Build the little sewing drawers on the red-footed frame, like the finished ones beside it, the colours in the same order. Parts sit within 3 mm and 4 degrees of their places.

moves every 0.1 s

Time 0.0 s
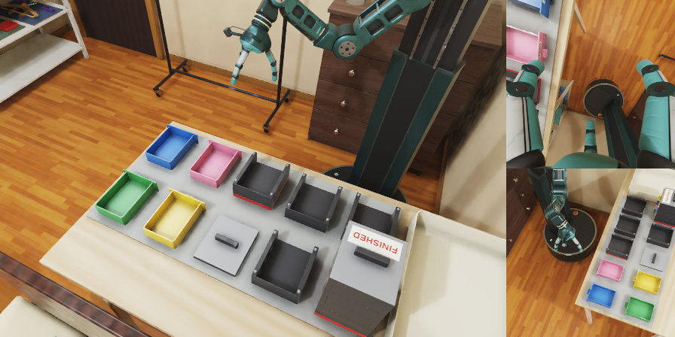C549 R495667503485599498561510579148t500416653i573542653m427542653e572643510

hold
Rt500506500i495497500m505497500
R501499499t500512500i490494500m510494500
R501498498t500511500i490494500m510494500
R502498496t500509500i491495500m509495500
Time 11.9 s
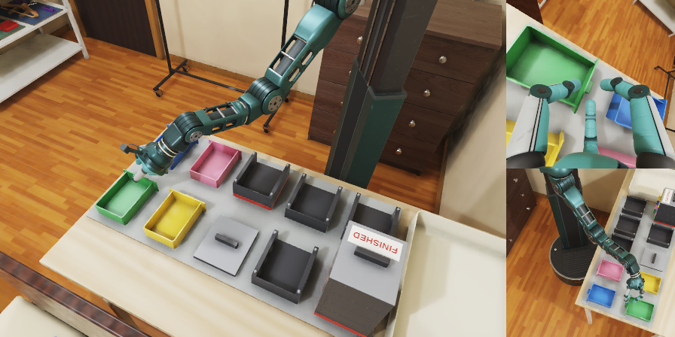C549 R415702422442577527542500591036t500474653i523513652m477513652e507662463

hold
hold
R501507502t500503500i498499500m502499500
R501515503500500501500t500504499i496498499m504498499
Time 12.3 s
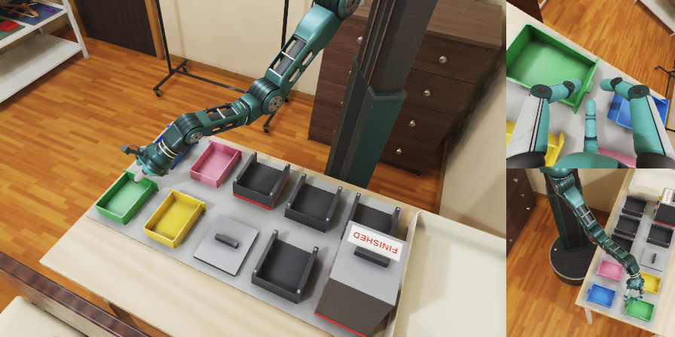C549 R415704422442577527542500591034t500475653i522513652m478513652e508662463

R501523503t500514495i484491493m516491493
R500526501t500502499i498499499m502499499
R500521500t500508497i490494496m510494496
R500512500t500493503i507504504m493504504
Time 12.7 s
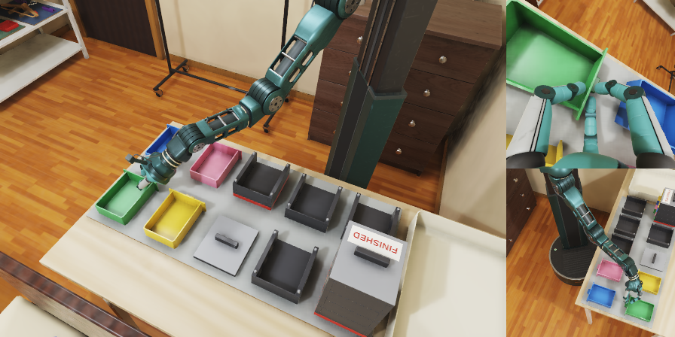C549 R415713423442576528543500590017t500482650i514508649m486508649e508663463

R500504500
hold
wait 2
Rt500503500i498499500m502499500
Rt500506500i496498500m504498500
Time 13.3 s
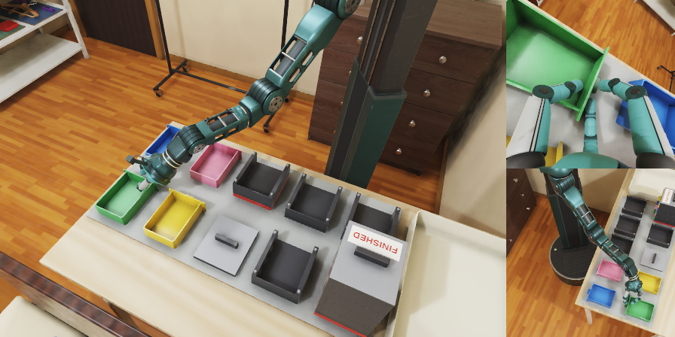C549 R415714423441576527542500591029t500477653i520511653m480511652e508663464

Ri496497500m504497500
Rt500506500i496497500m504497500
Rt500506500i496497500m504497500
Rt500506500i495497500m505497500
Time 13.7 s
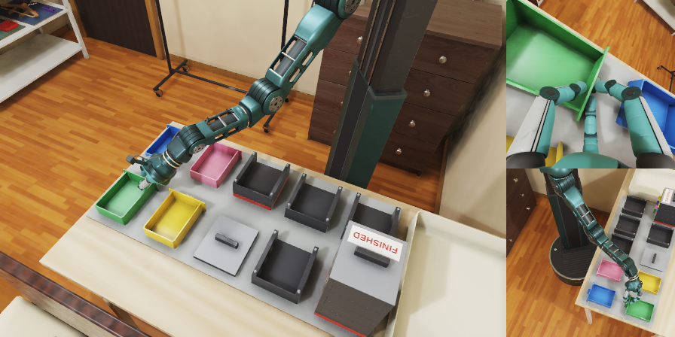C549 R415714423441576527542500591016t500485653i515508653m485508653e508663464

Rt500506500i495497500m505497500
Rt500506500i495497500m505497500
Rt500501500i497498500m505497500
Rt500500499i500500499m506497499
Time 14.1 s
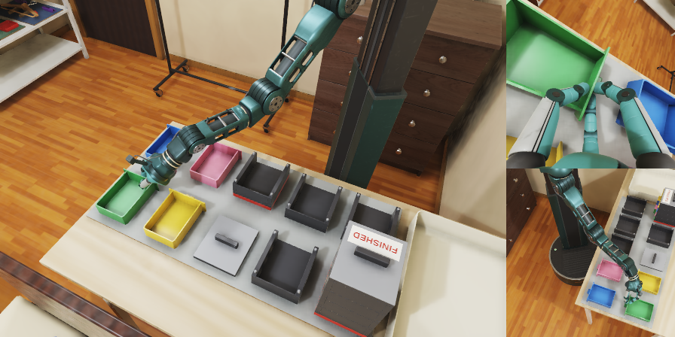C549 R415714423441576527542500591008t500489654i511506653m489506654e508663464

Rm507496499
Rt500510496i492495496m507496496
Rt500518491i481489489m517490487
R500500500t500526485i473485480m526485477
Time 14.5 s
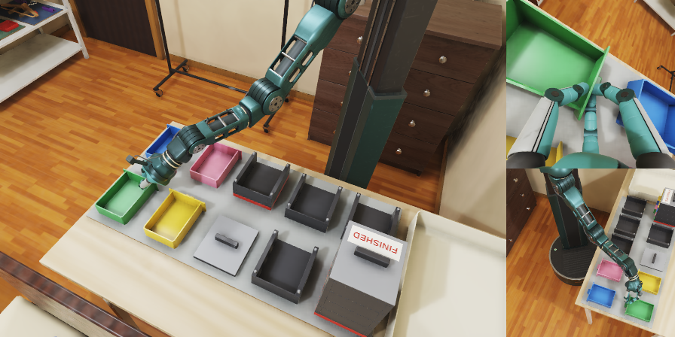C549 R415714423441576527542500591002t500488653i507504651m493504653e508663464

R500499500t500527483i475486480m527484476
R500493500i476486481m526485478
R500486501i477487482m525485479
R503480504500501500500i476486480
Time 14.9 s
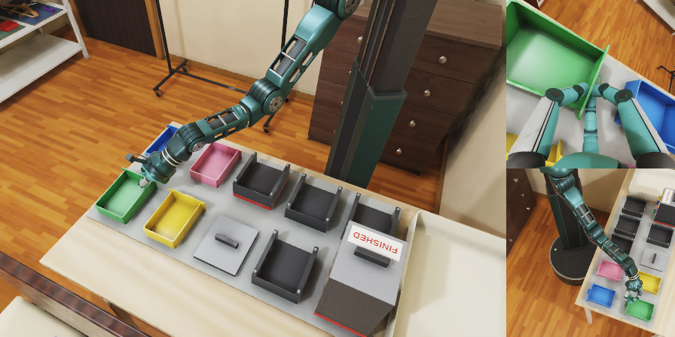C549 R415711423441576527542500591000t500489653i505503650m494503651e508663464

R508477509500503500500
R516476517499505501500
R522477525499506501500
R527479532498507500500
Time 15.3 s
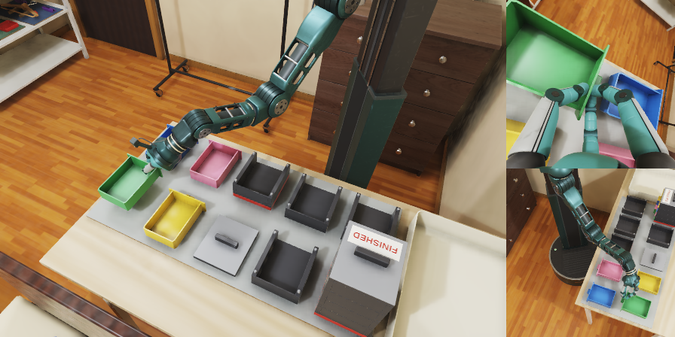C549 R421701429443576530548502588000t500489653i505503650m494503651e514670468

R530479536498509500500
R534481540498510500500m524485480
R539483543499511501500m526485478
R542484546502511502500
